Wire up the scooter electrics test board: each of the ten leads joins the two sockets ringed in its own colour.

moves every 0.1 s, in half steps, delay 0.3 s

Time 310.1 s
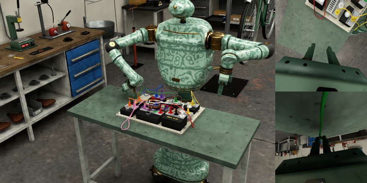C525 R466740766456564563421506439011e450659769 L608698648486599505530500595040e679647681

R522458438490480470500
R524462437490480470500
R524464437489480469500
R525464436489480469500
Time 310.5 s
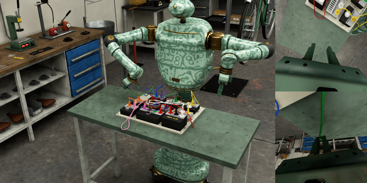C525 R470730753463577552434517427011e449650770 L608698648486599505530500595040e679647681

R528466432489480469500
R529470434490480470500
R530470433490480470500
R530472433490480470500
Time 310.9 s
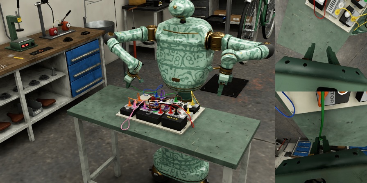C525 R475722739475588541450525417011e449645770 L608698648486599505530500595040e679647681

R532474432489480469500
R535478429489480469500
R536480431489480469500
R538482430489480469500
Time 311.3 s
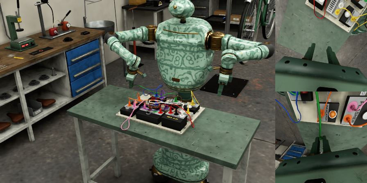C525 R482716725490594532469528409011e450643767 L608698648486599505530500595040e679647681

R541486431489480469500
R543490434490482470500
R545494433489480469500
R546500435489480469500
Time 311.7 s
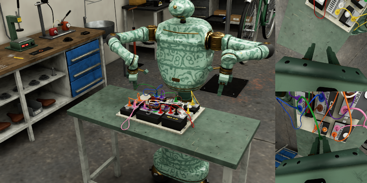C525 R490712710508596525490526404011e454645761 L608698648486599505530500595040e679647681

R547508436488480470500
R549514440489482472500
R551522446490482470500
R551534450489480469500
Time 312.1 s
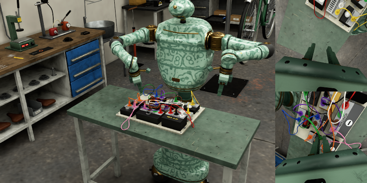C525 R499711695526594521510519402011e459649752 L608698648486599505530500595040e679647681

R548544457489480469500
R545550466490482473500
R538552473492488481500
R527552480495492489500
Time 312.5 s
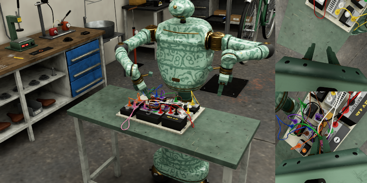C525 R510717684544588520527508404011e468656744 L608698648486599505530500595040e679647681

R516540487
R509526492499500498500
R504514495
R501506497
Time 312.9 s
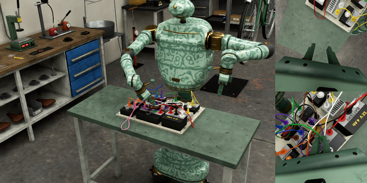C525 R517728678553582520536500407011e478665738 L608698648486599505530500595040e679647681

hold
R502502499
hold
R501500502
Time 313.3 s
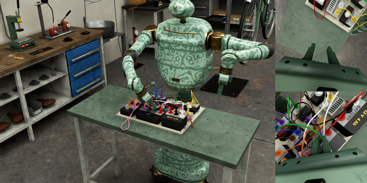C525 R518730677554582520535499407011e481667736 L608698648486599505530500595040e679647681

hold
hold
R498500497
R496502493
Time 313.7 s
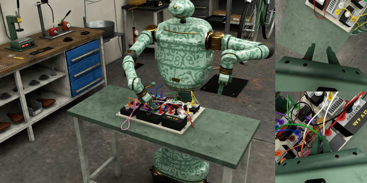C525 R518731677554582520535499407011e482667736 L608698648486599505530500595040e679647681

R497504495
R497506499
R501504509
R502502518
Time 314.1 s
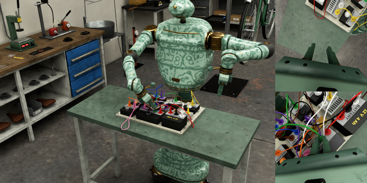C525 R517731676554582520535499407011e483667735 L608698648486599505530500595040e679647681

R505500526
R508498531
R507498526
R504498517
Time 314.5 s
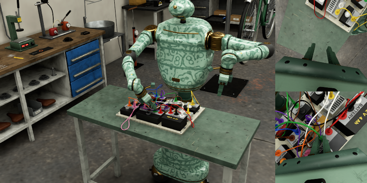C525 R518732678554582520535499406011e481668737 L608698648486599505530500595040e679647681

R499498498
R495500482
R494500476
R496500479
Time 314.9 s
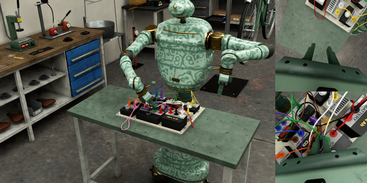C525 R518732682554582520536499407011e476668741 L608698648486599505530500595040e679647681

hold
R500500496
R499504498
R500506500
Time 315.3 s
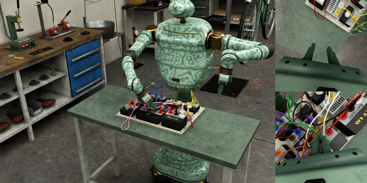C525 R517732678554582520536499407011e481668737 L608698648486599505530500595040e679647681

R501510502
R501510502
hold
R500508500
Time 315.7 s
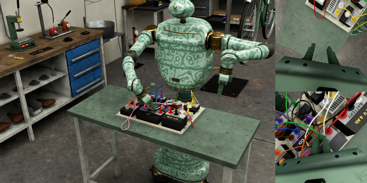C525 R517733677554582520535499406011e482668736 L608698648486599505530500595040e679647681

hold
hold
R498514501
R500522500
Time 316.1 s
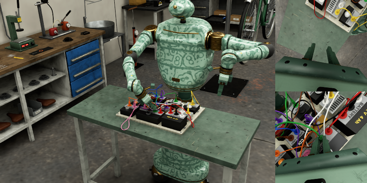C525 R517733677554582520535499407011e483668736 L608698648486599505530500595040e679647681

R500524500
R500524500
R498522501
R498518501
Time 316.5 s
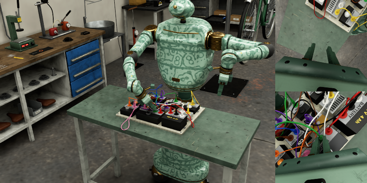C525 R518734677555581520535499406011e483669736 L608698648485599505530500595040e679647681

hold
hold
R500510500
R500502500
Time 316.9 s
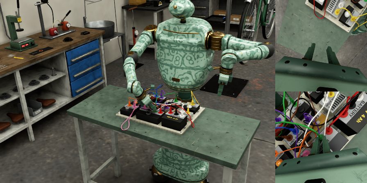C525 R517735677555581520535499406010e484670736 L608698648486599505530500595040e679647681

R498498501
R498494501
hold
hold
R498494501500500500510
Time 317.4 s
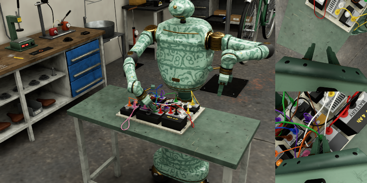C525 R518735677554582520536499407010e483669736 L608698648486599505530500595040e679647681

hold
hold
hold
R500498500
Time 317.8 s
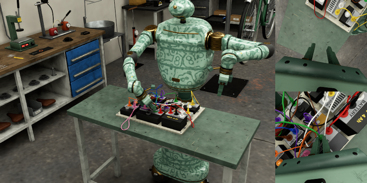C525 R518735677554582520535499407010e483669736 L608698648486599505530500595040e679647681

R497488499
R491472501
R484450505501504502500
R480432510500512504520
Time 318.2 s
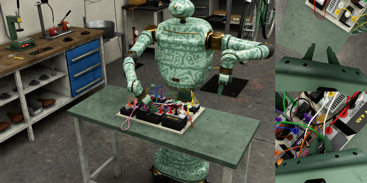C525 R517734677554582520535499406020e483669736 L608698648486599505530500595040e679647681

R472418523503522508500
R465414537502528511500
R458416553503532512500
R456428564505534511500
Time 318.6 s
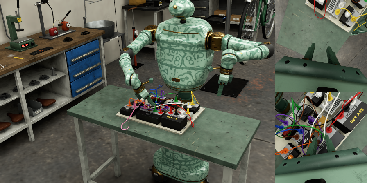C525 R514723678553583517530500405040e476664739 L608698648485599505530500595040e679647681

R452440574505534511500
R447448580506534513500
R442460583506532513500
R438468585506534513500
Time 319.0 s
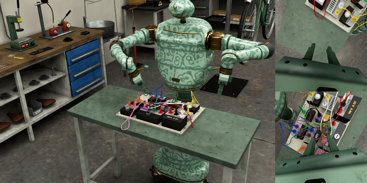C525 R504706690547588506505504400040e459655753 L608698648485599505530500595040e679647681

R435474587505534511500
R432480587505534511500
R430486586506532513500
R427490583506534513500
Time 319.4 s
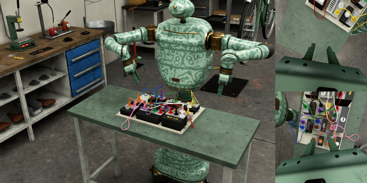C525 R492698707539592498480506402040e447649774 L608698648485599505530500595040e679647681

R425496582506534513500
R422498582504534514500
R421502580504532514500
R424506578506532513500
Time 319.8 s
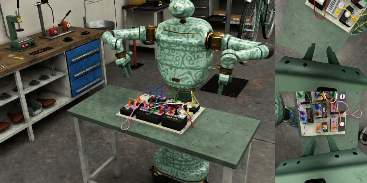C525 R477695724529595491456505410040e443646797 L608698648485599505530500595040e679647681

R431510571505530511500
R441512560504526509500
R452512548504520509500
R462512537504516507500
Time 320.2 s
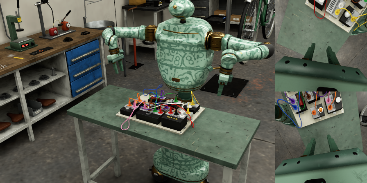C525 R461695741517598488435502424040e444646818 L608698648485599505530500595040e679647681

R480508520
R493502507501502502500
hold
hold
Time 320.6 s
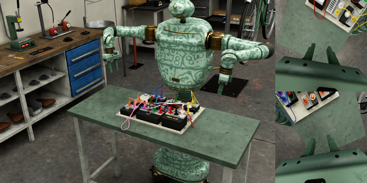C525 R451698751510599488425500434040e448646829 L608698648486599505530500595040e679647681

hold
hold
hold
hold
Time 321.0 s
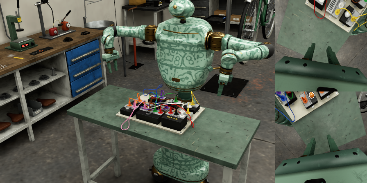C525 R451698751510599489425500434040e448646830 L608698648486599505530500595040e679647681

hold
hold
hold
hold
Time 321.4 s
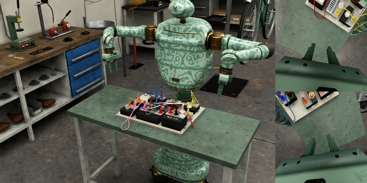C525 R451698751510599489425500434040e448646830 L608698648486599505530500595040e679647681

hold
hold
hold
hold
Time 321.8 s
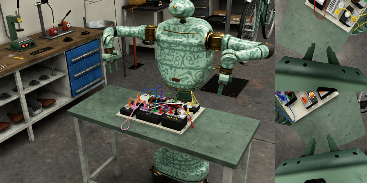C525 R451698751510599489425500434040e448646830 L608698648486599505530500595040e679647681

done
